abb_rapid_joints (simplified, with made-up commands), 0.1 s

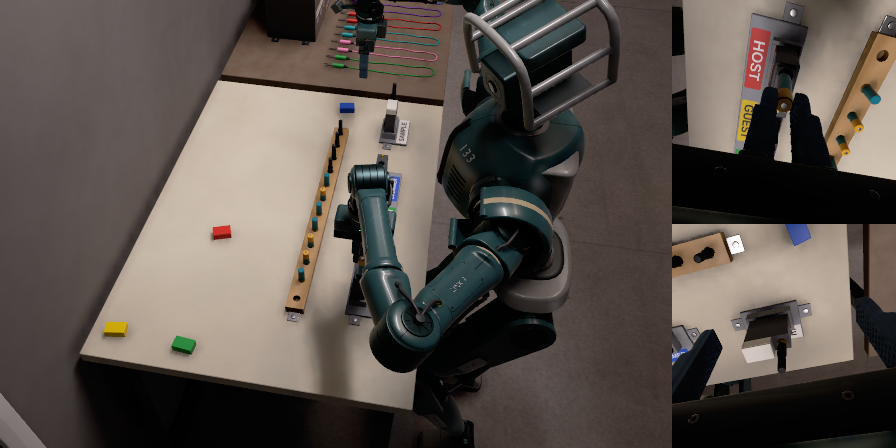R joints 141 77 -125 107 -76 102 -152, 379 -409 1055, 0 0 -100, 0 -100 0, 110. L joints 115 63 -96 138 -71 92 -15, 294 210 1018, 1 0 -100, 100 0 1, 13. Torso joints 367. Base. Camera 217 989 1995, 11 -65 -75, -98 -18 1
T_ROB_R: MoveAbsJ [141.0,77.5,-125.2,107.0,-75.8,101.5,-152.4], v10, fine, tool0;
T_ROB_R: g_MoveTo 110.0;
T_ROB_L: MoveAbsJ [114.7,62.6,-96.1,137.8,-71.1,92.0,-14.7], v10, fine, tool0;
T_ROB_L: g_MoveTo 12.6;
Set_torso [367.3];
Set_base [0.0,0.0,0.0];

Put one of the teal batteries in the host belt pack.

T_ROB_L: MoveAbsJ [114.2,62.4,-96.4,137.8,-71.8,91.7,-14.7], v20, fine, tool0;
T_ROB_L: g_MoveTo 0.0;
